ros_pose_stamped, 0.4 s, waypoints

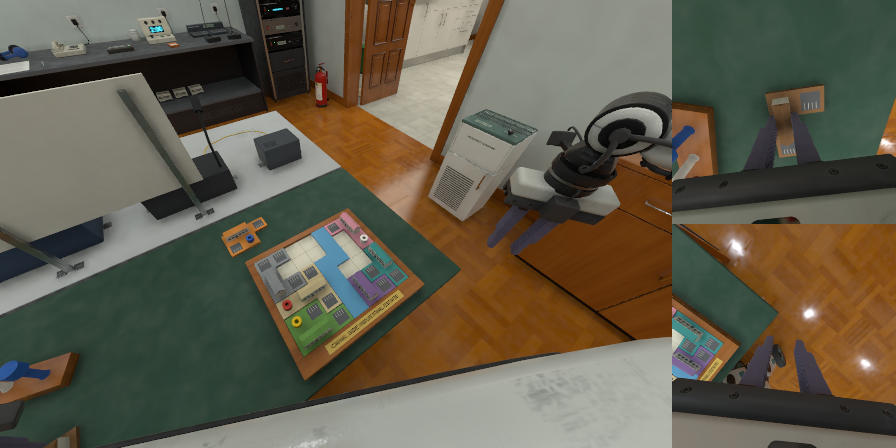R 349 -410 948, 0 0 -100, -54 -84 0, 34. L 159 491 807, -9 15 -98, -88 -48 0, 23. Base. Camera 145 -13 1342, 62 -11 -77, -17 -99 0
right_pose: {position: {x: 0.3493, y: -0.4100, z: 0.9477}, orientation: {x: 0.960, y: -0.279, z: 0.000, w: 0.001}}
right_gripper: {position: 0.0343}
left_pose: {position: {x: 0.1586, y: 0.4907, z: 0.8073}, orientation: {x: -0.857, y: 0.507, z: 0.076, w: 0.044}}
left_gripper: {position: 0.0233}
base: {forward: 0.0000, left: 0.0000, turn_left: 0.000}

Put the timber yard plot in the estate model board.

right_pose: {position: {x: 0.3493, y: -0.4103, z: 0.9476}, orientation: {x: 0.960, y: -0.279, z: 0.000, w: 0.001}}
left_pose: {position: {x: 0.1718, y: 0.4745, z: 0.8539}, orientation: {x: -0.846, y: 0.526, z: 0.075, w: 0.045}}
left_gripper: {position: 0.0004}
base: {forward: 0.0001, left: 0.0001, turn_left: 0.001}
